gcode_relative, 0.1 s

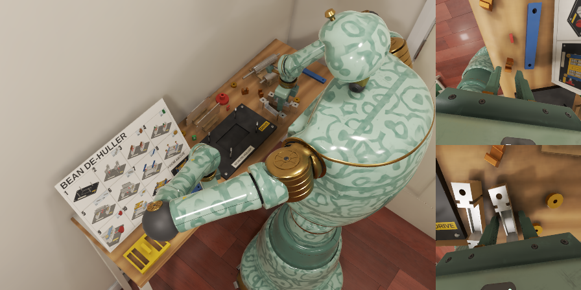R 339 -247 18, 0 0 -100, 17 -99 0, 40. L 297 250 56, -1 -1 -100, 89 -45 -1, 29. Base. Camera -138 708 1286, 36 -42 -83, -76 -65 0

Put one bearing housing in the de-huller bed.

T1 G91 G1 X0.0 Y0.0 Z0.0 A0.0 B0.0 C0.0 S15.4
